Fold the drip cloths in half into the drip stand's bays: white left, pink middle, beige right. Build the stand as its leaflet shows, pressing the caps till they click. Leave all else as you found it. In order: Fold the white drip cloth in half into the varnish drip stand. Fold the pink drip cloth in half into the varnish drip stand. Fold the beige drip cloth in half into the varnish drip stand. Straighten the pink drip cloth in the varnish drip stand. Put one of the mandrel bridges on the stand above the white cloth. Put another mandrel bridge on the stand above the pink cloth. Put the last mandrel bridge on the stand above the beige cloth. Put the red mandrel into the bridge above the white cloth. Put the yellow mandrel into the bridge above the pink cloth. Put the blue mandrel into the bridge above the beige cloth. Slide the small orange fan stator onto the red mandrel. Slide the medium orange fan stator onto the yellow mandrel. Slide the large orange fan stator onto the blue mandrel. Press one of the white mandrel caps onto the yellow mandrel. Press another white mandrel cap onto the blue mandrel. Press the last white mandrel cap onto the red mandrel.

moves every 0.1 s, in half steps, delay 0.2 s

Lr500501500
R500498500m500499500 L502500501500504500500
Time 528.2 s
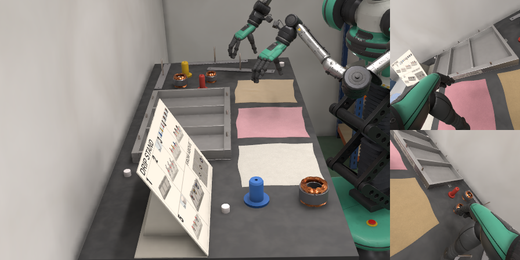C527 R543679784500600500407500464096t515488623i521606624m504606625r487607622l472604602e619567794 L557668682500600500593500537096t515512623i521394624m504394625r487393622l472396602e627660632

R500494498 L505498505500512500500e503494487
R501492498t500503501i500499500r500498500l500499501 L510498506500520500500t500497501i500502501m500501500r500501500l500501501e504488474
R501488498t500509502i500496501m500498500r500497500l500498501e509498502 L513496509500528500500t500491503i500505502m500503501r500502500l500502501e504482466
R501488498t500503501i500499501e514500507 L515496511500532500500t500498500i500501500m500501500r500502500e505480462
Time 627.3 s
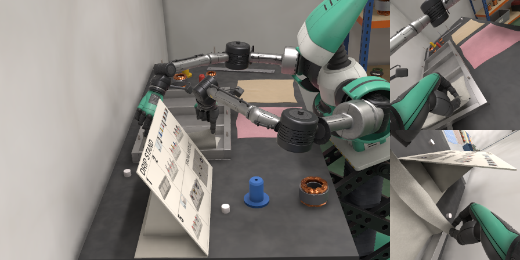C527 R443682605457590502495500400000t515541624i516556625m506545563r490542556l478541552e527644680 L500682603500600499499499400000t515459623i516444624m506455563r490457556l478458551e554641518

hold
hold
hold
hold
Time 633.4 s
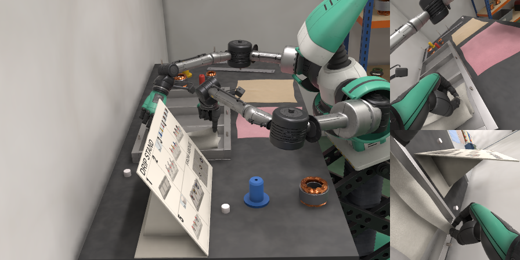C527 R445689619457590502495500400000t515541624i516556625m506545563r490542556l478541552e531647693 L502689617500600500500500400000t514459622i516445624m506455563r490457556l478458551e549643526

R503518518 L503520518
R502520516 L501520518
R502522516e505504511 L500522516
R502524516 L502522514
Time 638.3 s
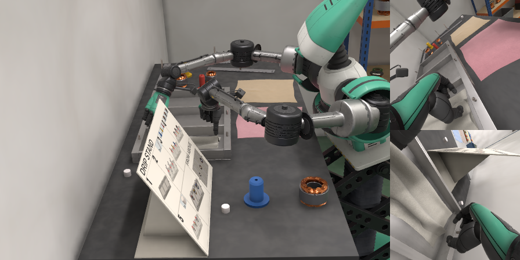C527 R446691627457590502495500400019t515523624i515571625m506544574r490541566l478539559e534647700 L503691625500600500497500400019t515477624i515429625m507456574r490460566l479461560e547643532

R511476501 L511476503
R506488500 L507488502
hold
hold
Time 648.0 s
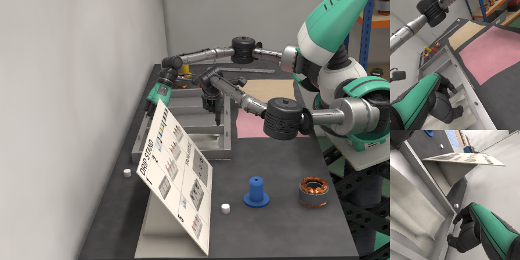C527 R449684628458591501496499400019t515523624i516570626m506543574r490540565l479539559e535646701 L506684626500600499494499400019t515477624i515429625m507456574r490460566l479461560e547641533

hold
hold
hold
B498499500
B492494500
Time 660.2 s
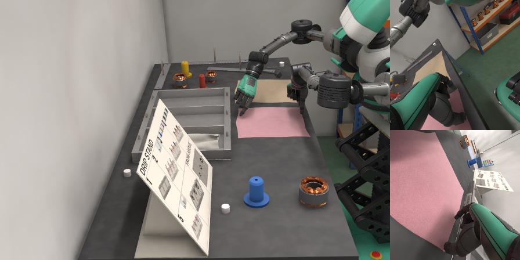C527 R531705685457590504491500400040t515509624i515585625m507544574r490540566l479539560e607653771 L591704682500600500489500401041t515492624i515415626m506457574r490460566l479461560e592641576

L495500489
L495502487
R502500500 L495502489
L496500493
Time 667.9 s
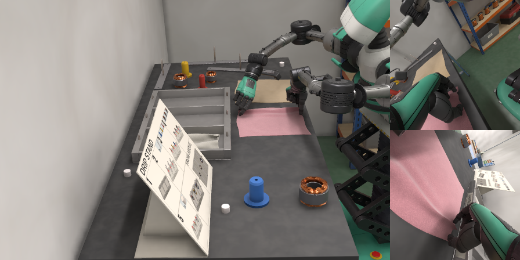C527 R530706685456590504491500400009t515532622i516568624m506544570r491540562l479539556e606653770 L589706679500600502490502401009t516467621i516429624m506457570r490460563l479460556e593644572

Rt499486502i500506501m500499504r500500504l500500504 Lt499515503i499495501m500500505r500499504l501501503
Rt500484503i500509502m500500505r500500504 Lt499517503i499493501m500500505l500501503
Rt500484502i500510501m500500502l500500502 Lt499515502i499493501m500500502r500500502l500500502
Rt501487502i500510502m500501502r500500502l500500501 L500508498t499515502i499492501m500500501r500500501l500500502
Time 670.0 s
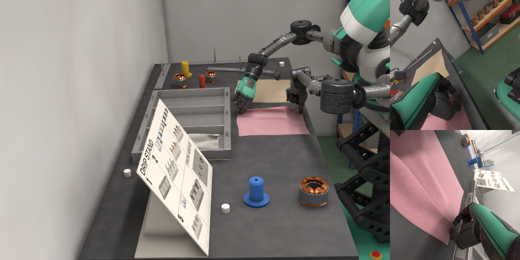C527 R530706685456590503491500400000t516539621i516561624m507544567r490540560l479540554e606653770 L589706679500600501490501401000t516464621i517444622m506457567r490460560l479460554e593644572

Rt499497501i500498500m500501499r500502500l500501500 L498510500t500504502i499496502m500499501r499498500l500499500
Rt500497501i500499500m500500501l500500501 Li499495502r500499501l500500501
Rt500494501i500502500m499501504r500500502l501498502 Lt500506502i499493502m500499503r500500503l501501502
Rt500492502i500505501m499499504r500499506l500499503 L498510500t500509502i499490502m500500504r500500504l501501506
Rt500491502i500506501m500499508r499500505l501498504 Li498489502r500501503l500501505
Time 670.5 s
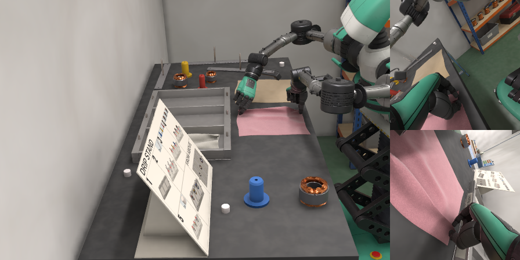C527 R530706685456590504491500400002t515536623i516561624m507544565r490542558l478541553e606653770 L590706679500600501489501401000t515464623i517443623m506456566r490459559l479460553e593644572

R499514504t500489502i499507501r499500504 L498508500t499511502i498489502m500500502r500500502
Rt500488502i499508502r500500502l500499503 Lt499512502i498488502m500500502r500500502l500500502
Rt501488502i499508502r500500502 Lt499513502i498488502m500500502r500500502
Rt501488502i499509502r500500502 L498510499t499513502i498488502m500500502r500500502
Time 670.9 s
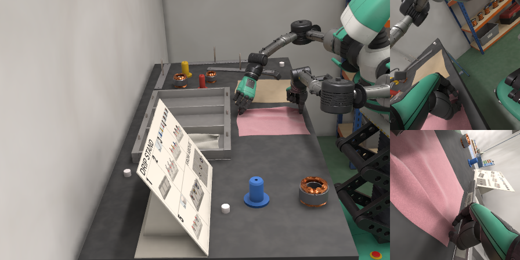C527 R530706685456590504491500400006t514532623i515563624m507543573r490541564l479538557e606653770 L590706679500600501489501401004t515467623i516439624m506456570r490459563l478461559e593644572

Rt502500501i500504501l500501501 L498510499t500506502i499493502m500500503r500501502
Rt502508499i500497500m500500499r500500499l501501500 Lt500497500i500502500m500500501r500501500l500500499
Rt503514497i502491498m500500497r500500497l501501498 Lt501489498i501509498m500500498r500500497l501500497
Rt503517496i502488497 L498510499t502485496i502514496m500500497
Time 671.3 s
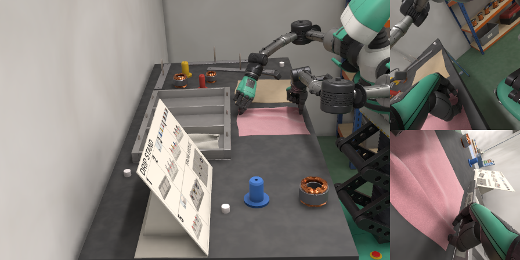C527 R530706685456590504491500400011t513528624i515564624m507543574r490541566l479539559e606653770 L590706679500600501489502401009t515469624i515436625m506456573r490460566l479461560e593644572

Rt503516495i503485495m500500497r500500497l501500497 Lt502483495i503516495m500500497r500500497l501499497
Rt501510496i502486495m500500497r500500497 L499508502t502483495m500500497r500500497l501500497
R500516508t500508497i502487495m500500497l500500498 Li501508497m500500497l500500498
Rm500500497r500500497l500500498 Lt501487495m500500497r500500497l500500498
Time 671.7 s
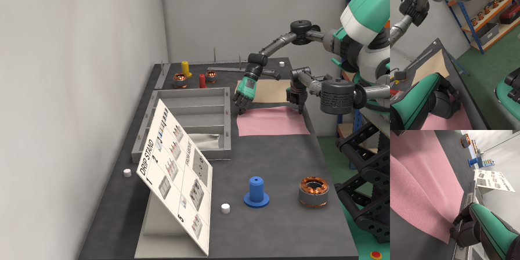C527 R530706684456590504491500400000t516542621i516559623m507543570r490541563l479539556e605653770 L589706678500600501490501401000t516463622i517446622m507456570r490460562l479460556e593644572

Ri502487496m500500497l500500498 Lt501487495i501509497m500500497l500500498
Rt501508497i503486495m500500497r500501497l500501498 L500508502m500500497r500499497l500499498
Rm500500497r500501497l500501498 Lt503486496i502510497m500500497l500499498
Ri503485495m500501498l500501498 L500510500t503486495
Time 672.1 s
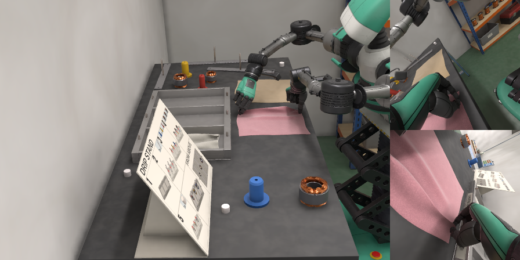C527 R530706684456590503491500400000t516544621i516559624m507543566r490541559l479540553e606653770 L589706679500600501490501401000t514461622i517446622m507456566r490460558l479460553e593644572

R500516508i502485495r500501498 Li502510496m500499498r499499499l500499499
Rm499501499l500501499 Lt503485495i501511496l500499499
Rt500509497r499501499 L502508501r500499499
Ri503484495m500501499r499501499 Lr500498499
Ri503484494 L500510502t503484494i502512495
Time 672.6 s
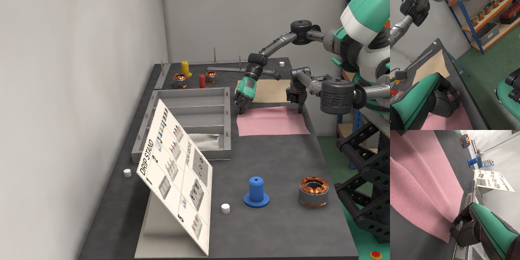C527 R530706684456590503491500400000t516544621i516558624m506545563r490542556l478542551e606653770 L589706679500600501490502401000t513460623i517447623m507455563r490458556l478458551e593644572

Rt501510496
Ri503483494
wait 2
R498512509t501509496i503484494 L500506500t504486495i502511496
R500508508t500509497i502485495 L500502500i502510496
R500502506t500508497i502486495 L499496502t502491497i501507498
R501496504 L499488502
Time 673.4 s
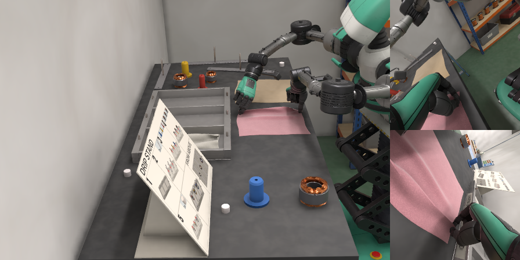C527 R530706685456590503491500400000t516543621i516558625m507545562r490543556l478542551e606653770 L589706679501600501490501401000t514457622i517449623m507455563r490457556l478458551e593644572

R500490502 L498484500
R502484500t500506498i502489496 L500482498t503490497
R501482498t500501500i501494498 L500482500
R501484498t500500501i501496499m500500501 L500482500t502501502i500499502m499502512r500503510l501503509
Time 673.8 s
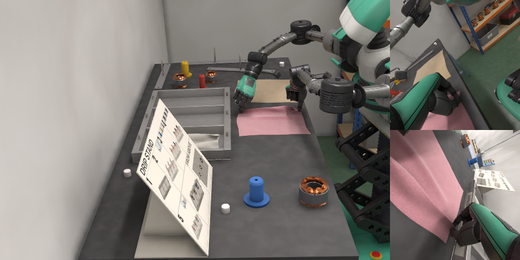C527 R530704685457590504491501400000t516543622i516557625m507545562r490543556l478542551e606653770 L589703679501600501489501401000t513457622i517448624m507455563r490457556l478458551e593643572

R500488498m500500502r500500501l501500501 L500488500t502500502
L500494500t502498501i500502501r500502508
R500498500i500495499r500500501 Lt501495500i500505499
Rm500499501r500500501 Lt501496499
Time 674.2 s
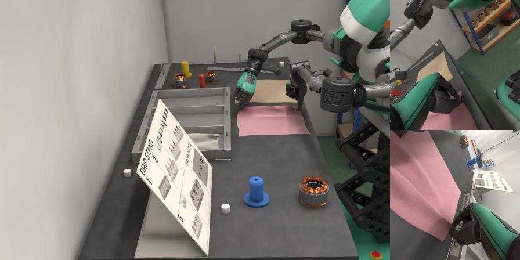C527 R530702685457590505491501400000t516541623i516557625m507545564r490543556l478542551e606652770 L589700679501600501489501401000t514459625i517446626m506457573r490460565l479461559e593643572

Rt500503499l500499501 Lt502494498i501504499m500500499l500499499
R500500500 Lt501503500i500494501m500500506r500500502
Rt500504499 Lt501518503i499480503m499496524r500502515l501502508
Lt499537502i501459501m498472545r498483544l500497531
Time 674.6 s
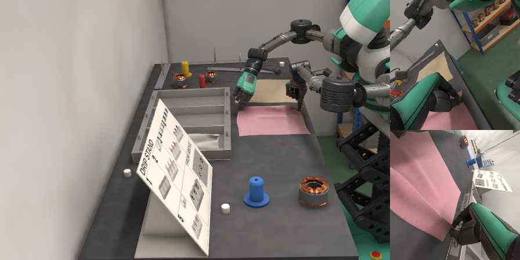C527 R530701685457590505491501400000t516541624i516556625m507544565r490542558l478541552e606652770 L589700679501600501489501401000t514458625i516446626m506457574r490460566l479461559e593642572

Ri501495499 Lt501541500i502459498m499448542r497447552l496470547
Lt502531497i504472496m499443523r498434535l493439534
Lt501521496r500459511l491441510
Rt500505498i501494498 Lt500512497i503493498m500484499r500485499l497466494
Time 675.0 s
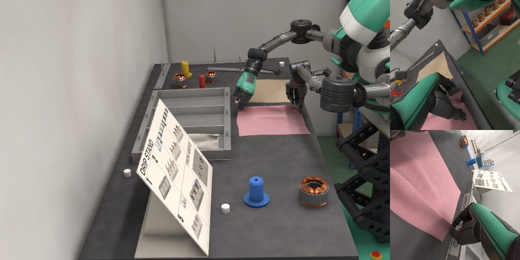C527 R530701685457590505491501400000t516541624i516556625m507544565r490542558l478541553e606652770 L589700679501600501489501401081t515501626i518401626m504409626r487414623l475431609e593643572

Lr500492498
Lt500495501i501503501m500504500r500499498l501505502
L498498500500502500500t500489501i500511501m500511500r500507499l501508504
L497500503500506500500t500487501i500511501m500512500r500512500
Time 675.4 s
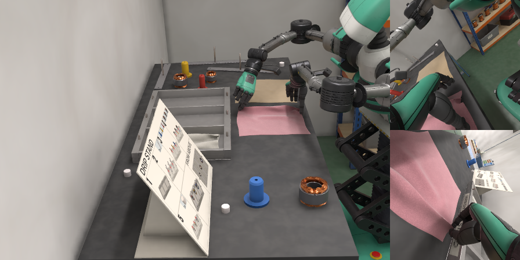C527 R530701685457590505491501400000t516540624i516555625m507544565r490542558l478541553e606652770 L589700679501600501489501401096t515512623i521394624m504394625r488396622l472398603e593643572

L495500505500510500500t500489500i500510500m500512500r500513500l500506503
L495502505500512502500t500489500i500510500m500512500r500512500l500510502
L495502503500514502500t500489500i500510500m500512500r500512500l500511502
L495504503500514500500t500489500i500510500m500512500r500512500l500511500
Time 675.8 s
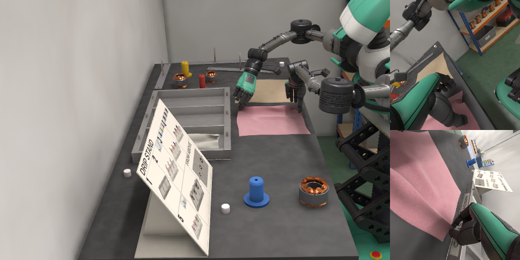C527 R530702685457590505491501400000t516540624i516555625m507544565r490542558l478541553e606652770 L588700680500600501483501401068t515494625i521411626m504411625r488413621l472410609e592644573

L497506503500508500500t500490500i500510500m500512500r500512500l500511500
L499508502t500491500i500511500m500507500r500505500l500504500
L500508500t500498500i500506500m500505500r500504500l500504500
L500508500t500497500i500504500m500503500
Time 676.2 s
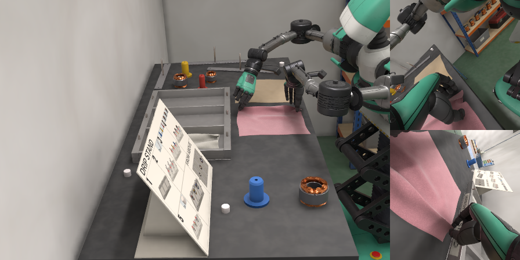C527 R530702685457590505491501400000t516540624i516555625m507544565r490542558l478541553e606652770 L587702681500600501477501403042t515481625i521424626m504426625r488427622l472424609e592647574

L500508500t500497499i500504499m500501500
L500508500t500499500i500502500m500501500
L500506500t500499500
L500504500i500499500
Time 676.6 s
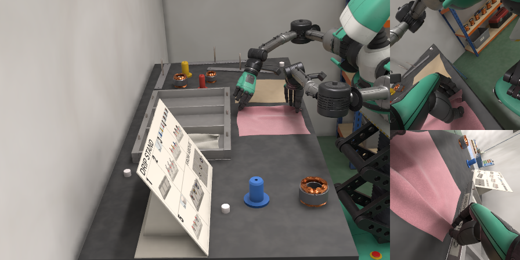C527 R530702685457590505491501400000t516540624i516555625m507544565r490542558l478541553e606652770 L587703681500600501477501403035t515478624i521429625m504428625r488428622l472426609e592648575

hold
hold
L502500500
hold
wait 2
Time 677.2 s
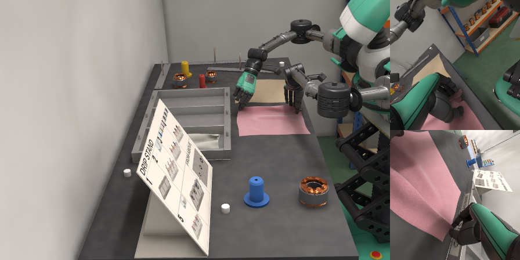C527 R530702685457590505491501400000t516540624i516555625m507544565r490542558l478541553e606652770 L587704681500600501477501403035t515478625i521429625m504428625r488428622l472426609e592648575

hold
L500500500
L500502500
L500504500
L500506500
L500506500
L500504500
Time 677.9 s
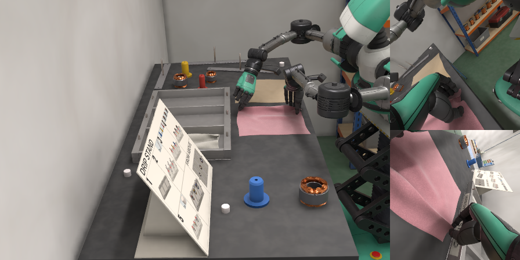C527 R530702685457590505491501400000t516540624i516555625m507544565r490542558l478541553e606652770 L587705681500600501477501403035t515478625i521429625m504429625r488428622l472426609e592649575

L500504500
L502506501
Lt499499500
L500504500
hold
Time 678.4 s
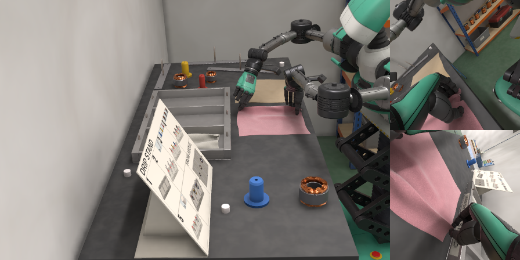C527 R530702685457590505491501400000t516540624i516555625m507544565r490542558l478541553e606652770 L587705681500600501477501403035t515479624i521429625m504429625r488428622l472426609e592649575

Lt500498500
Lr500503500l500503500
Lt501488498i500506499m500503499r500506500l500506500
Lt502478494i500511497m500506498
Lt502473492i500513497m500507498l500504500
Lt502476491i500512497m500508498r500503500l500503500
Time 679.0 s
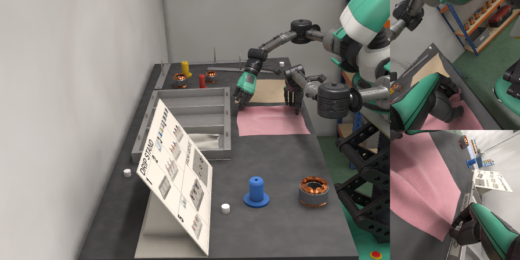C527 R530702685457590505491501400000t516540624i516555625m507544565r490542558l478541553e606652770 L587706680500600501477501403022t516470623i521434624m504432624r488433622l472431609e591649575

Lt501487495r500503500l500504500
L502502500t501496499i499505499m500504500r500504500l500504500
L502504500t500500501i499504500m500502501r500504500l500504500
Lt500504502i500502500m500501501
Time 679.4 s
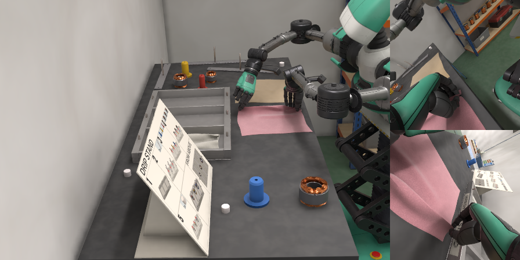C527 R530701685457590505491501400000t516540624i516555625m507544565r490542558l478541553e606652770 L587706681500600501477501403001t516455619i521440623m504438623r488437622l472435609e591649575

Lt500505503i500500501r500503500l501503500
Lt500505503
Lt499505502i500498501m500499501r499500500l500499500
L500506498t499507502i500496501m500498501r500498500
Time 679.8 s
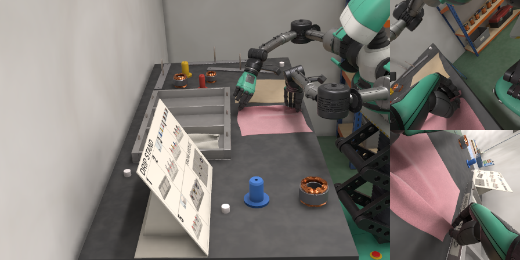C527 R530702685457590505491501400000t516540624i516555625m507544565r490542558l478541553e606652770 L587706681500600502477502403006t516461622i521441624m504439624r488441622l473439609e591649575

Lt499501501i500499501m500499501r500501500l500501500
L500504498t500493498i500502500m500501500
Lt502483494i500507498m500504499
Lt503474487i500514494m500508497r500502500l500502500
Lt503477488i499515494
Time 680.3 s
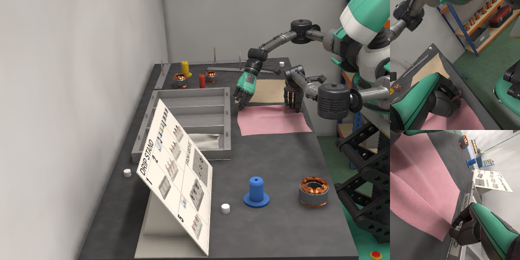C527 R530702685457590505491501400000t516540624i516555625m507544565r490542558l478541553e606652770 L587706681500600502477502403004t516459622i521441624m504439624r487441622l472440609e592649575

Li499515494m500507497r500502500
Lt503478488l500501500
Lt503478488i500516494l500501500
Lt503477488m501507498r500501500l500501500
L500506498l500501500
Li499517494m501508497r500502500l500501500
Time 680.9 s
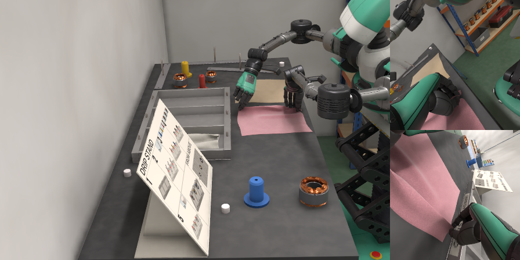C527 R530702685457590505491501400000t516540624i516555625m507544565r490542558l478541553e606652770 L587706681500600502477502403000t516454621i521442624m504441624r487444622l472442609e592649575

Lt503477488l500502500
L501504498
Lt503476487m500509497r500501500
L501506498i498518493r500502500
hold
Lt504475487m501509496l500501500
L498506499m501509496
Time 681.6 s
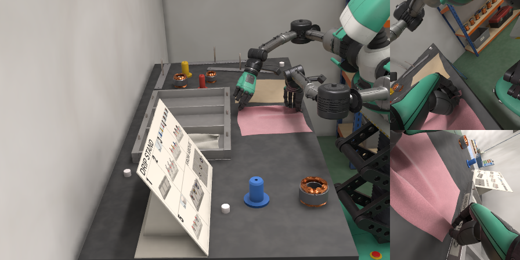C527 R530702685457590505491501400000t516540624i516555625m507544565r490542558l478541553e606652770 L587706681500600502477502403000t515454621i520442625m504442625r487446622l472444609e592649575

Li501518492
Lt505474486i501519492m500510496r500501500l501501500
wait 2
Lr500501499
L498504499
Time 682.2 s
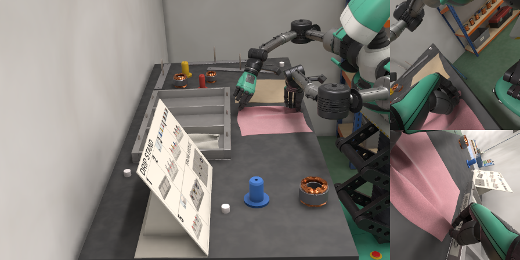C527 R530701685457590505491501400000t516540624i516555625m507544565r490542558l478541553e606652770 L587705681500600502477502403000t515454622i519442625m503442625r487448621l473446609e592649575

L498500499
R500496498 L498492499
R500492498 L498480499
R501488498 L500470500
R501486498 L500466500500498500500
R501484496500498500500 L500468500500496500500
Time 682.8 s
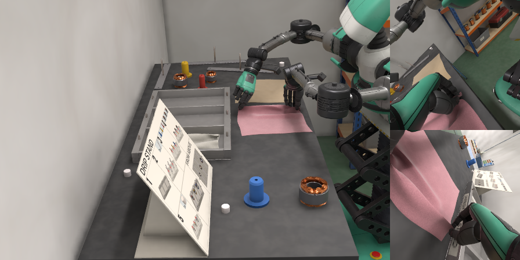C527 R530700685457590505491501400000t516540624i516555625m507544565r490542558l478541553e606652770 L587702681500600501477501403000t515454622i519442625m503442625r487448621l473446609e592648574

R499478494 L498470499500494500500
R499474494500498498500 L497470497498494500500
R499470494498496499500 L499470494498492500500e505474495
R498470492 L499470496500492500500e505474497
